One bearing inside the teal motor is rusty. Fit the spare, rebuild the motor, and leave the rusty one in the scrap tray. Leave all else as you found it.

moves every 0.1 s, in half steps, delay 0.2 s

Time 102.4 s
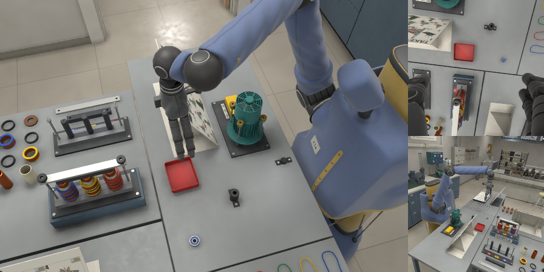C556 R481726416500600500533500406152t500408677i515590678m485590678e566662489

R504498498
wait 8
Rt500501500i500499500m500499500
R504494498t500509500i500491500m500491500
R504490498t500512500i500488500m500488500e512498487
Rt500511500i500489500m500489500e513498488
Rt500509499i500490499m500490499
Rt500507500i500489500m500489500
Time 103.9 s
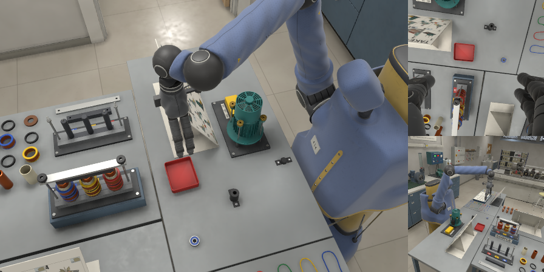C556 R481725416500600500533500406136t500420677i515578679m485578679e569661487

Rt500506500i500489500m500489500
Rt500506500i500489500m500489500
R504496498t500507500i500489500m500489500
R504494498t500507500i500489500m500489500
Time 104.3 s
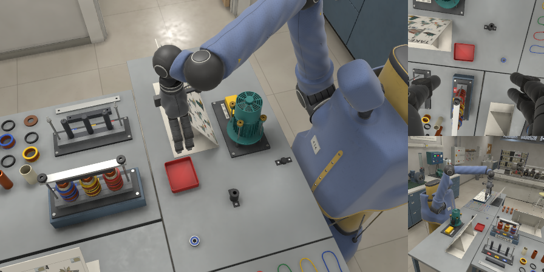C556 R481725416500600500533500406115t500428677i515566678m485566678e569661488

R504488498t500508500i500489500m500489500e495494498
R504480498t500508500i500489500m500489500e492484501
R502470499t500509499i500488496m500488496e492472501
R502462499t500509499i500488491m500488491e494464500
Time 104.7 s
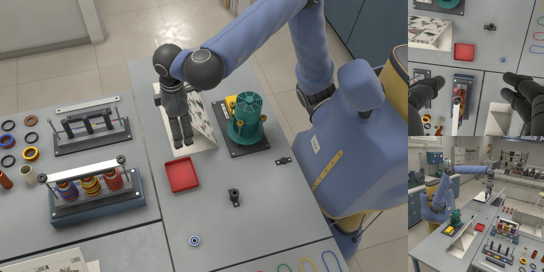C556 R481723416500600500533500406093t500437677i515553678m485553678e569659487

R504454498t500509500i500488486m500488486e497458497
R504446498t500509500i500488485m500488485e504456488
R504442498t500512493i500490490m500490490e504458479
R503448497t500512488i500497495m500497495e501458487
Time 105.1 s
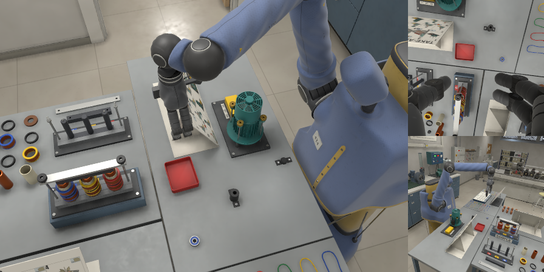C556 R481714416500600500533500406066t500448677i515536665m485536665e570651486

R503452497t500512485i500497499m500497499e494460491
R504452498t500512488e494460491
R504456498t500508496i500499500m500499500e497458499
R504456498t500499504i500497499m500497499e497458497
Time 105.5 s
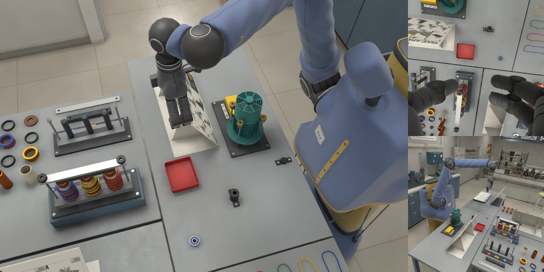C556 R481703416500600500533500406044t500464661i515531660m485531660e570642485

R504452498t500501503i500494498m500494498e496458495
R503450497t500495501i500499500m500499500e494458496
R504456498t500503495i500501501m500501501e498456501
R504454498e495458498
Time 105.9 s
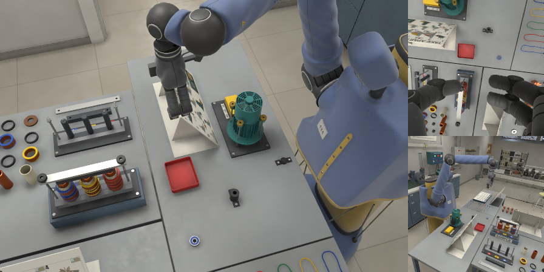C556 R481694416500600500533500406038t500466663i515527659m485527659e570632485

R504452498e493460494
R503454497t500503499i500499500m500499500e496458500
R504456498t500501500i500501500m500501500e498458501
R504454500t500501500e496458500
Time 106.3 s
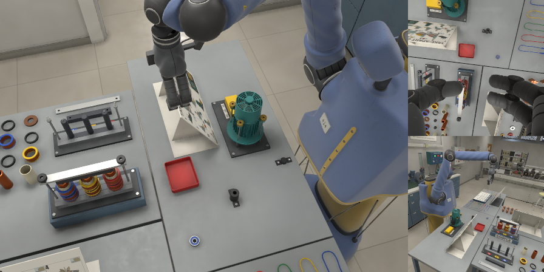C556 R481685416500600500533500406038t500468659i515529660m485529660e570623485

R504450498i500501500m500501500e493458494
R504452498e495458498
R503456497e495460498
R504456498e497458497
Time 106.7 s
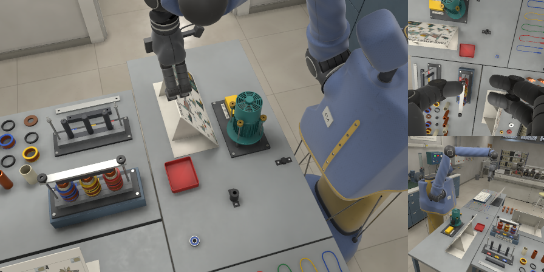C556 R481676416500600500533500406038t500469659i515530660m485530660e570613485

R504454498e497458497
R504454498e497456499
R504454498e496456502
R504460498e489458509
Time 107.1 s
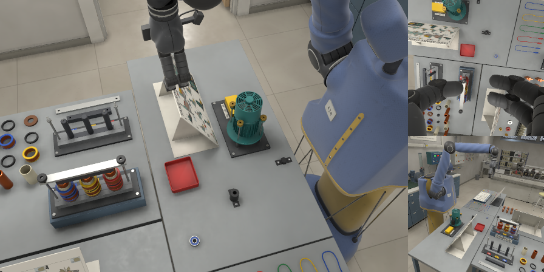C556 R481667416500600500533500406038t500469659i515530660m485530660e571604485

R504468498e481464516
R504480498e483478511
R504488498e492492501
hold
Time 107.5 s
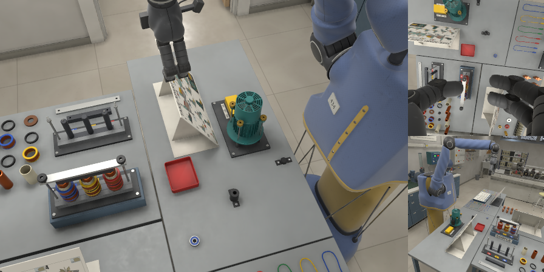C556 R481660416500600500533500406038t500469659i515530660m485530660e569596488

hold
hold
hold
hold
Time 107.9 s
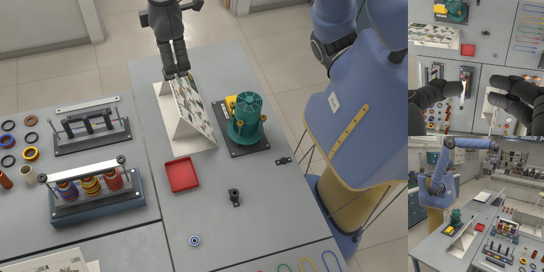C556 R481660416500600500533500406038t500469659i515530660m485530660e569596488

R504494498
R504488498e496492495
R504478498e494480500
R504468498e492470501
R504458498e493464499
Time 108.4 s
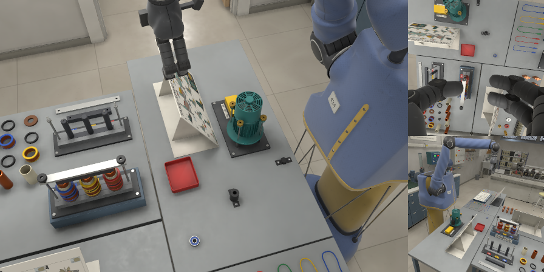C556 R481659416500600500533500406038t500469659i515530660m485530660e569594487

R504450498e497458493
R504444498e504456483
R506444498e506456483
R505446496e498458486
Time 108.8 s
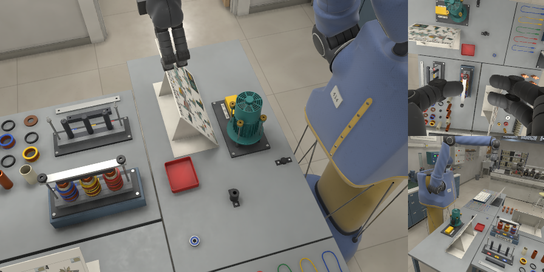C556 R481650416500600500533500406038t500469659i515530660m485530660e570585486

R506452498e496458495
R504456498e497458497
R504454498e496460495
R504452498e493460492
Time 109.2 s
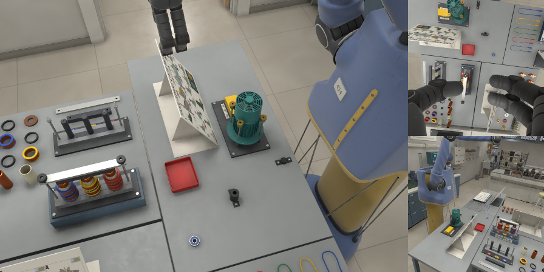C556 R481639416500600500533500406038t500469659i515530660m485530660e571575485

R503450497e493460492
R505456496e497458497
R506456498e496460495
R504456500e497460497
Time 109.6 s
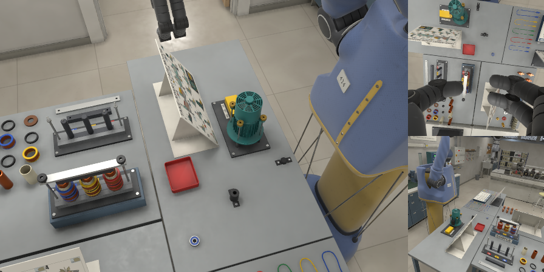C556 R481630416500600500533500406038t500469659i515530660m485530660e570566485

R504452498e493460494
R504456498e497458497
R505454496e497458497
R506454498e497460497
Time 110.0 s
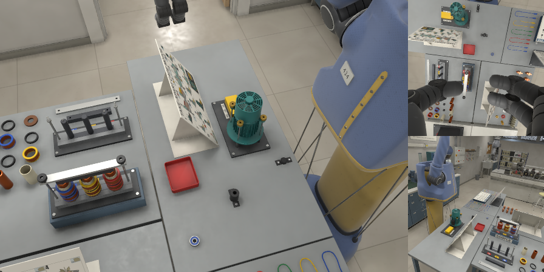C556 R481621416500600500533500406038t500469659i515530660m485530660e570557485

R506454498e494460496
R504454498e493460494
R504456498e495458498
R504454498e496458495
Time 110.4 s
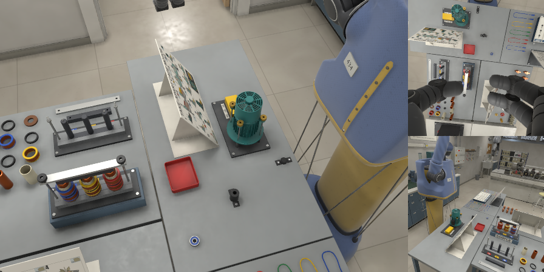C556 R481612416500600500533500406038t500469659i515530660m485530660e570548485

R506454498e493460494
R506454498e497458497
R506458498e496458502
R504460498e490458506
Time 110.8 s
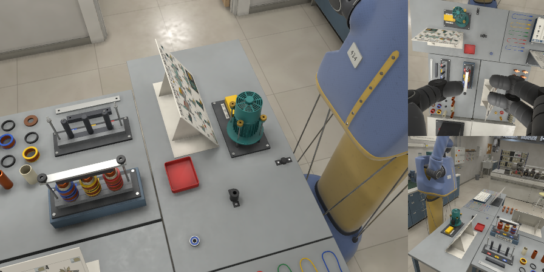C556 R481602416500600500533500406038t500469659i515530660m485530660e570539485

R504468498e480464515
R504478498e482476509
R504488498
hold
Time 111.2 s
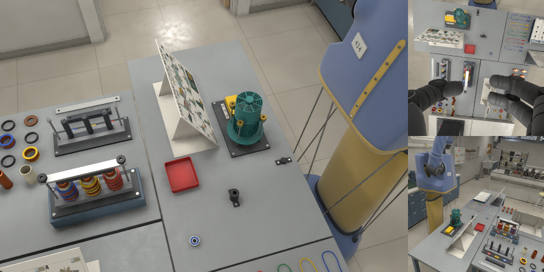C556 R481596416500600500533500406038t500469659i515530660m485530660e569531488

hold
hold
hold
hold
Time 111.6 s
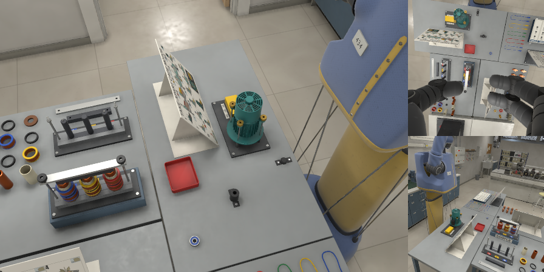C556 R481595416500600500533500406038t500469659i515530660m485530660e569531488

B496502499
B488507498
B478513497
B468519495
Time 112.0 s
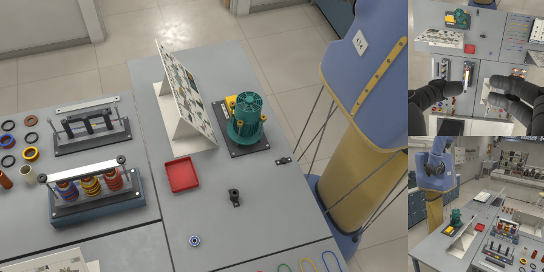C556 R481595417500600500533500406038t500469659i515530660m485530660e572531488

B458524493
B451529491
B446532491
B443533491
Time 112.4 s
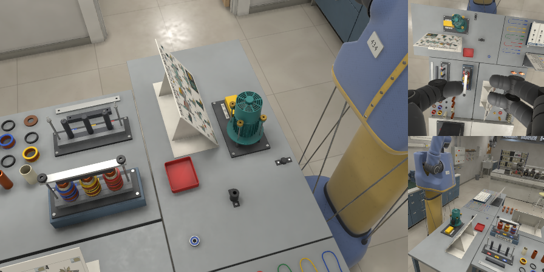C556 R498595416500600500532500405038t500469659i515530660m485530660e592530486

B442534490
B445533490
B448531491
B453527493
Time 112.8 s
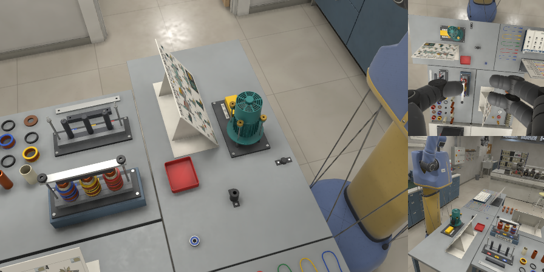C556 R524595414500600500529500404038t500469659i515530660m485530660e618531481

B461522494
B470517495
B482511497
B492505499
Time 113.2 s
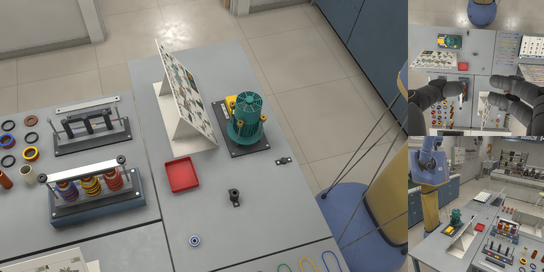C556 R544594412500600500527500404038t500469659i515530660m485530660e637531478

hold
hold
hold
hold
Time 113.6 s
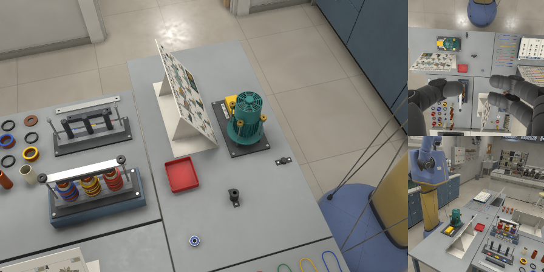C556 R546595412500600500527500404038t500469659i515530660m485530660e639531477

hold
hold
hold
hold
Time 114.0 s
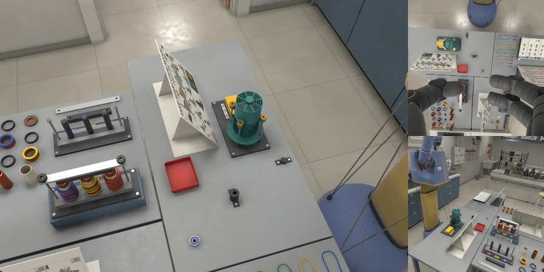C556 R547595412500600500527500404038t500469659i515530660m485530660e640531478

hold
hold
hold
R506500500
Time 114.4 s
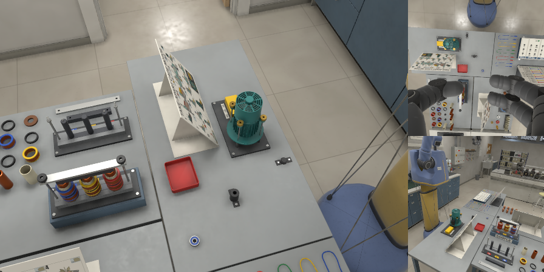C556 R546595412500600500527500404038t500469659i515530660m485530660e639531477

R502508504502498499500
R493520509501496497500
R487528512501494497500
R482536518503494497500
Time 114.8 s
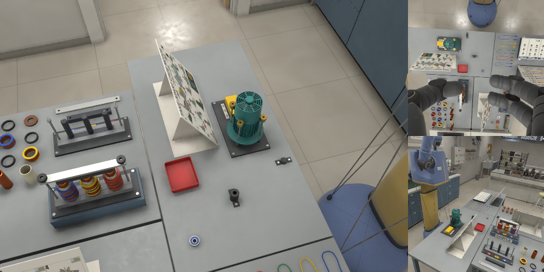C556 R546596413500600501528501404038t500469659i515530660m485530660e638531478

R480544521503492497500
R479552524503490497500e449520527
R479558528505490496500e443522530
R476566531505488496500e439526531
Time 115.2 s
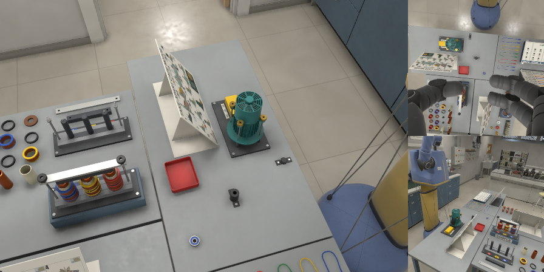C556 R541605417503600502533501405038t500469659i515530660m485530660e630534484

R475574534504486494500e437530536
R475584538504484494500e433536542
R475588538504484494500e430538546
R475594540502482495500e427544549
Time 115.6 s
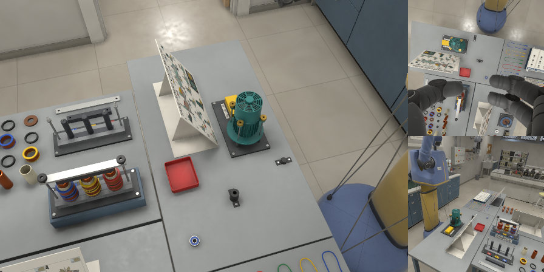C556 R535620425507600506541503409038t500469659i515530660m485530660e618540492

R477600544502482495500e427550554
R481604544502480495500e428554555
R483606544502480495500e426560556
R488612544500480496500e427566560
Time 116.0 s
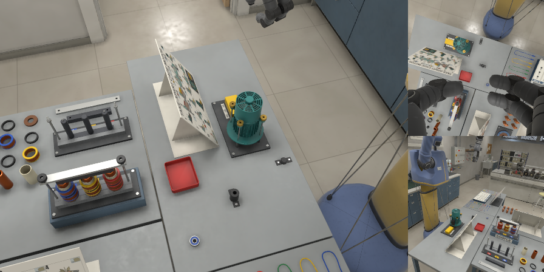C556 R529641434510599509553502415038t500469659i515530660m485530660e604549503

R490616545500478496500e429572564
R495616545498478496500e432574567
R498614544497478497500e437578567
R504614542497478497500e442582569
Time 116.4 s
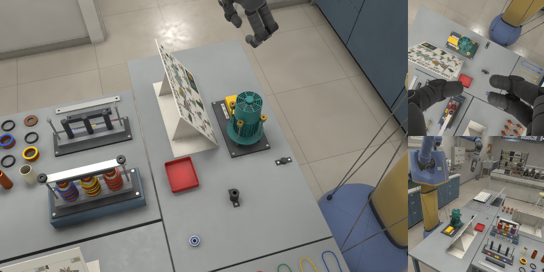C556 R526665444513598512566500425038t500469659i515530660m485530660e590563516

R508612542497478497500e445586568
R510612541496478500500e449588570
R514610540496480500500e456590572
R518604538494480500500e464590571
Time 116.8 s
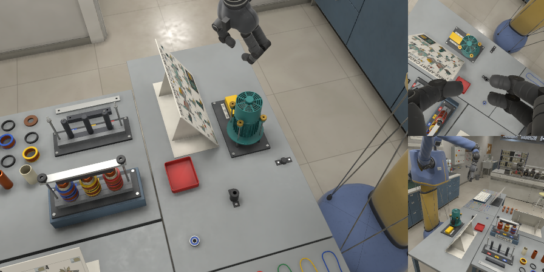C556 R526690454514598512577497436038t500469659i515530660m485530660e579580531

R523602536494480500500e470592570
R525594535494482500500e477588570
R527590534494484500500e482586568
R528584532493486503500e489584567
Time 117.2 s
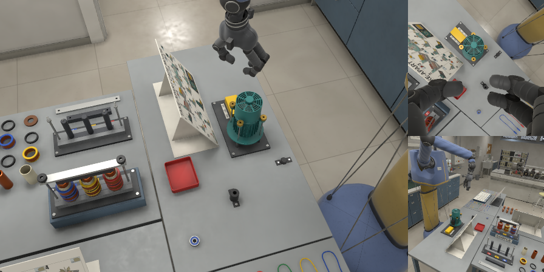C556 R529713462512599510585495448038t500469659i515530660m485530660e573597545

R529580529493486505500e494582565
R531572528493486505500e499576561
R530568527493488503500e502574558
R529558525493490503500e507566553
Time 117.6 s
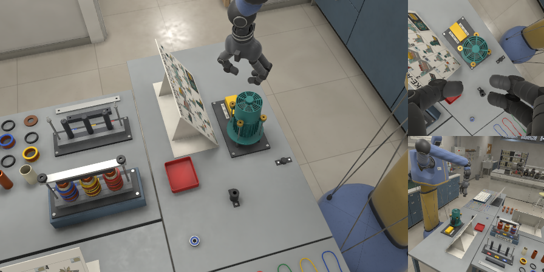C556 R534731469509599506591494458038t500469659i515530660m485530660e572613558

R529552523495490504500e510560550
R528548521495490504500e511558547
R525542520495492504500e514552544
R522534517495494504500e514546540
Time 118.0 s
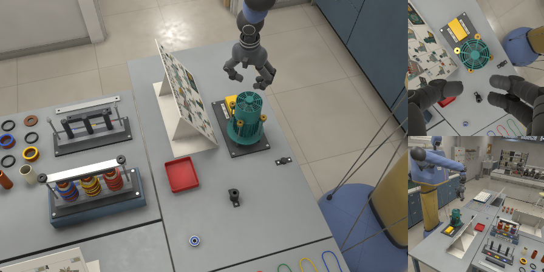C556 R539744474507600503594495466038t500469659i515530660m485530660e573625568

R521532515497496503500e512542534
R521524513497496503500e512536530
R517520510499496503500e511532526
R514514507499496503500
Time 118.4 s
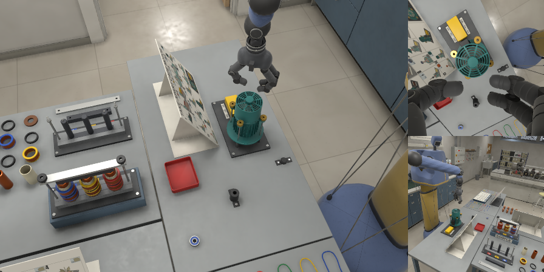C556 R544752478504600500595496470038t500469659i515530660m485530660e576633574

R512510504
R508504503
R505502502498500501500
R504498498
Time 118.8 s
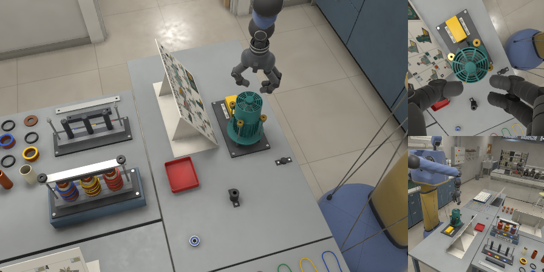C556 R546755480503600500596497472038t500469659i515530660m485530660e577636577

hold
hold
hold
hold
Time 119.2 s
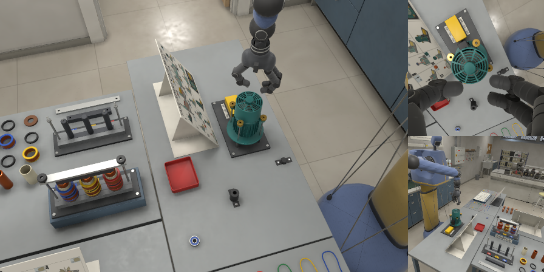C556 R546755480503600499596497472038t500469659i515530660m485530660e577636578

hold
R506496498
R507494497
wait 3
R497520503
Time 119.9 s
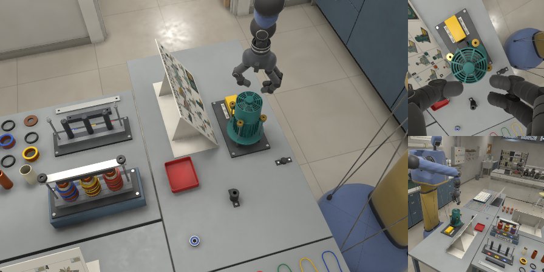C556 R546755480503600499596497472038t500469659i515530660m485530660e577636578

R490544508
R487564512503500501500
R486568512
R494562507
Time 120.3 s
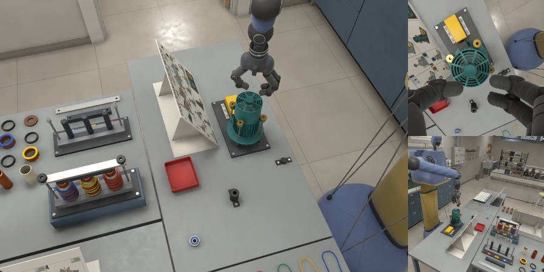C556 R544763482503600500596497472038t500469659i515530660m485530660e576641577

R499548503e496526502
R504536500e498518501
R504526498e498516501
R504520498e499514503
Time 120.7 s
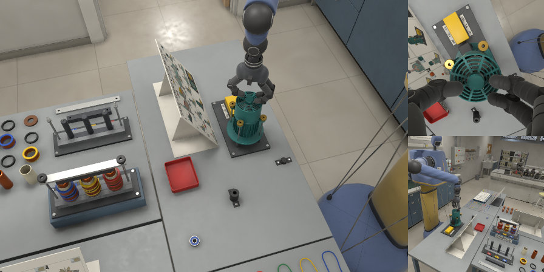C556 R543775483503600500596498472038t500469659i515530660m485530660e574646576

R502514499
R502514499
R501512497
hold
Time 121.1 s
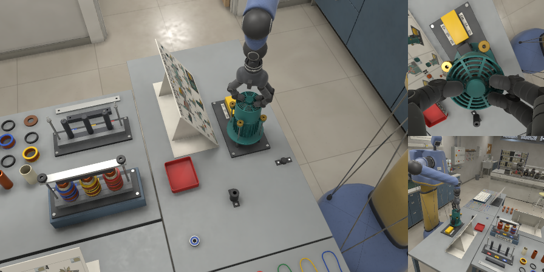C556 R543779483502600500596498472037t500470658i515530660m485530660e573648575

hold
R504500498t500503502i500496501m500497501
R504492498t500504501m500496500
R504486498i500495500m500495500
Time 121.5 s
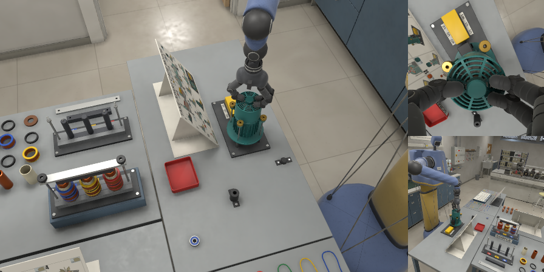C556 R543779483502600500596498472037t500470658i515529660m485529660e573648576

R504482498t500503500i500495500m500495500
R504484498t500503500i500495500m500495500
Ri500495500m500495500
Rt500503500i500495500m500495500
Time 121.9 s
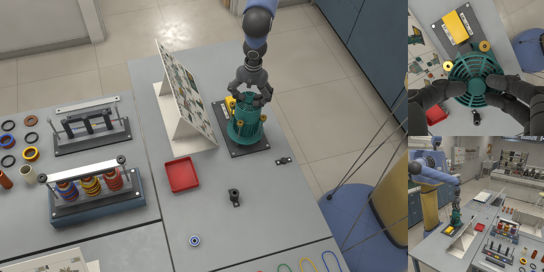C556 R543776483502600500596498472026t500474659i515523660m485523660e574647576

Rt500503500i500495500m500495500
Rt500504500i500500499m500495501
Rt500501498i500498498m500499499
Rt500505497i500495497m500496497
Rt500508495i500492497m500493495
Rt500506497i500494498m500494497
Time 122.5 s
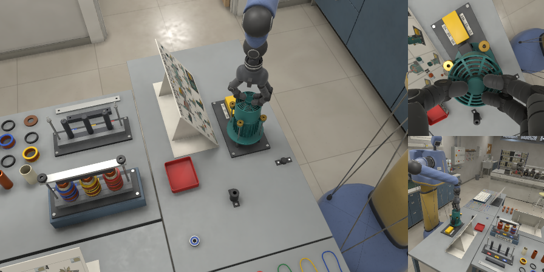C556 R543776483502600500596498472021t500476659i515520660m485520661e574647576

Rt500508497i500493498m500493497
Rt500508496
Ri500492497
R504490498m500492496
R504482498t500509496
R501466497t500509495
R501450497t500510495
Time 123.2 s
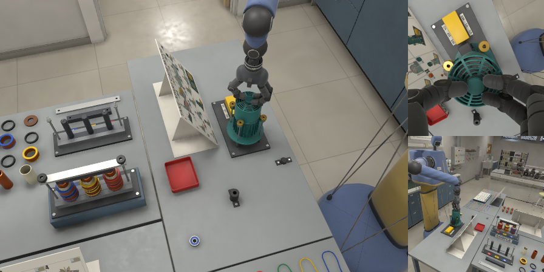C556 R543775483502600500596498472021t500476659i515520660m485519661e574646576

R503436497i500491496m500491495e513468510
R506432498t500511494
R503438497
R501454497
